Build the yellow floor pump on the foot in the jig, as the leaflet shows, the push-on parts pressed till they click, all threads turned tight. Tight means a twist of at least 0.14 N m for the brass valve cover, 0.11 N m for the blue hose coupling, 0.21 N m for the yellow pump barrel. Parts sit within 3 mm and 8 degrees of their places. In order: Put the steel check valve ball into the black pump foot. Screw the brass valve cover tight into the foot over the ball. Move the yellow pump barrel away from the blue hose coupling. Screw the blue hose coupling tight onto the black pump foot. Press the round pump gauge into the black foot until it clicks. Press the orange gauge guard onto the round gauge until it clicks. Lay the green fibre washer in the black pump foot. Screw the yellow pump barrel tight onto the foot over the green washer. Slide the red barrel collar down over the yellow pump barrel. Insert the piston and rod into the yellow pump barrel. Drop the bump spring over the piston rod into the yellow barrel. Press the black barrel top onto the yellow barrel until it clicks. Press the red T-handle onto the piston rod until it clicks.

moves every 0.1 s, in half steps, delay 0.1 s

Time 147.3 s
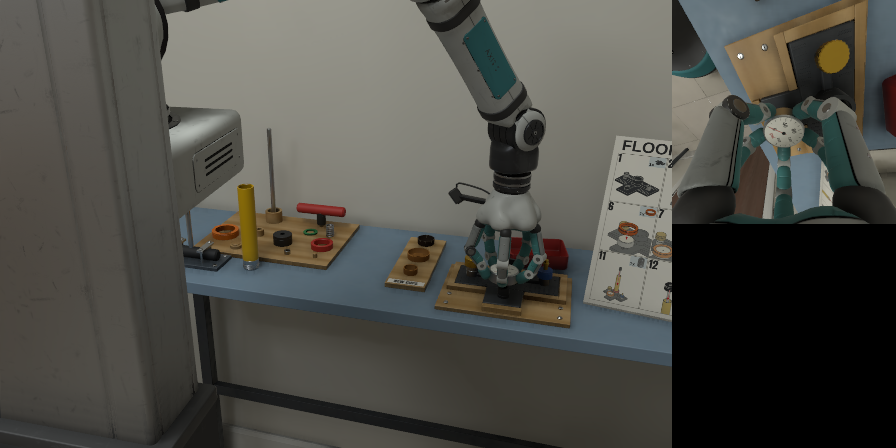C522 R567634515499600500600501500043t500471646i528492646m517524646r483524646l472491646e508496481

hold
R498496499
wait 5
Rm483481487r515480487l525510486
hold
hold
R498500499
R499504497
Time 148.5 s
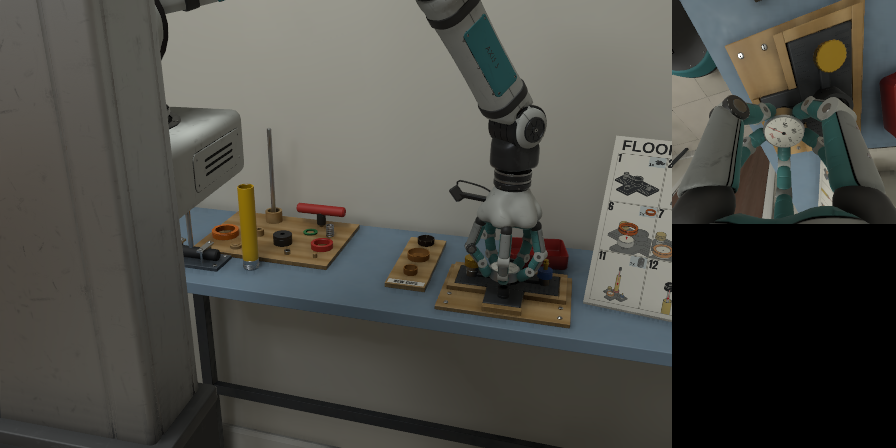C522 R567633515499600500600501500043t500471646i528492646m517524646r483524646l472492646e508495481

R501506498
R501508498
R498508499
R496508498
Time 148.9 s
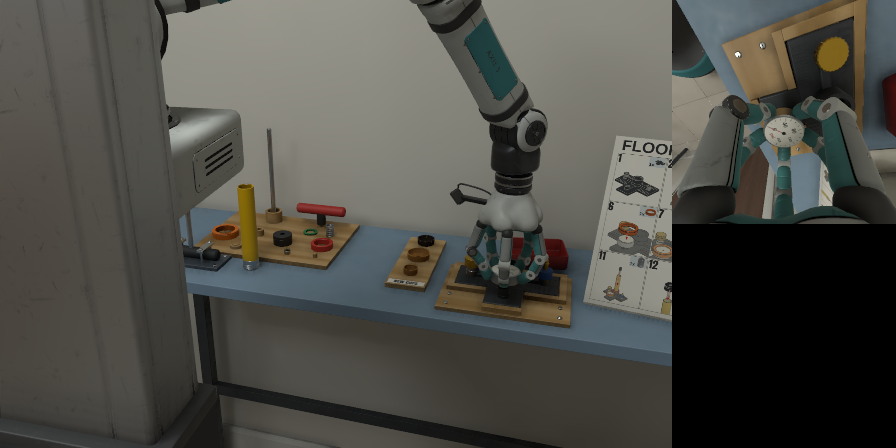C522 R568635515499600500600501500043t500471646i528492646m517524646r483524646l472492646e509497481

R496508498
R498510499
R498508499
R498508499
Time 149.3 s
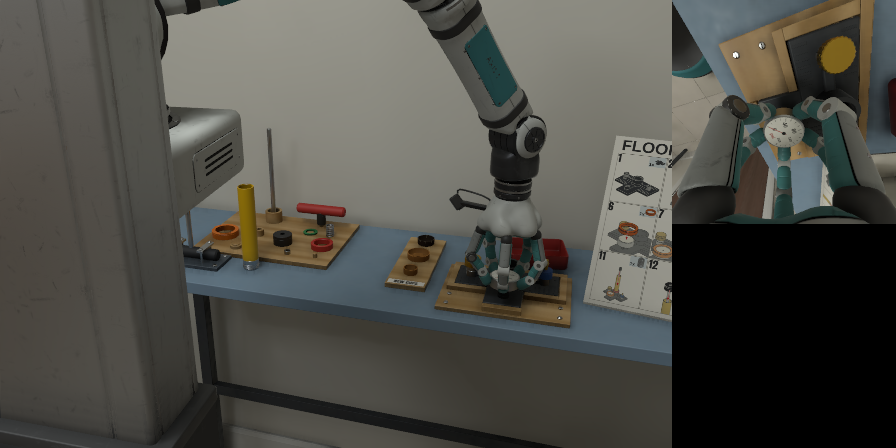C522 R568637515499600500600501500043t500471646i528492646m517524646r483524646l472492646e509499481

R498498499
hold
R498498499
hold
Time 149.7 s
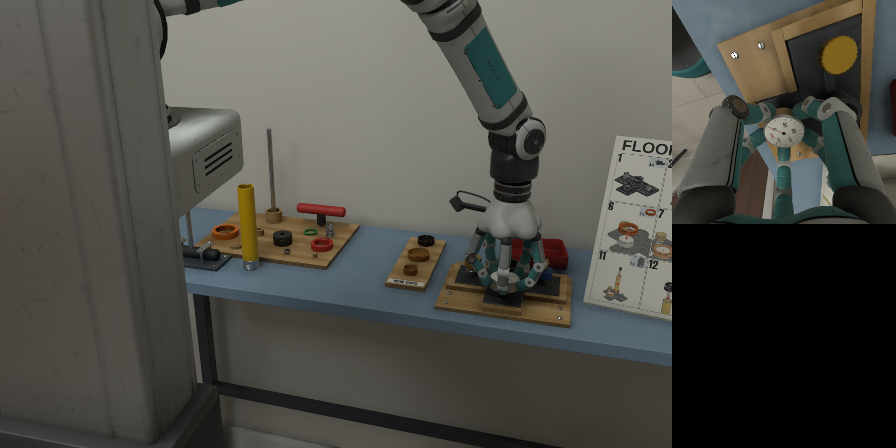C522 R568638515499600500600501500043t500471646i528492646m517524646r483524646l472491646e509499482

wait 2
R498504499
R498512499t499523488i472508485m481477484r518476483l530511482
R496518498t499524487i471508483m480476482r519475482l531512480
R496524498t499524487
